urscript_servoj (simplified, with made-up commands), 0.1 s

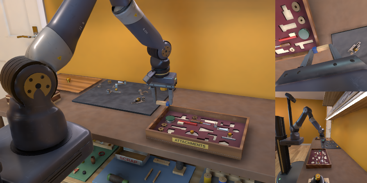R joints 22 50 86 7 35 -32, 530 -175 74, 16 2 -99, -6 100 1, 55. Torso joints 528. Base. Camera -373 -537 515, 82 43 -38, 44 -89 -6
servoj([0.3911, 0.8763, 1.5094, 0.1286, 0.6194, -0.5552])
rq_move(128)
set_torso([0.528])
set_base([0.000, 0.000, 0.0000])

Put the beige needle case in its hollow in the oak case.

servoj([0.5198, 0.8564, 1.5711, 0.1406, 0.5899, -0.6572])
rq_move(143)
set_base([0.000, 0.000, -0.0001])
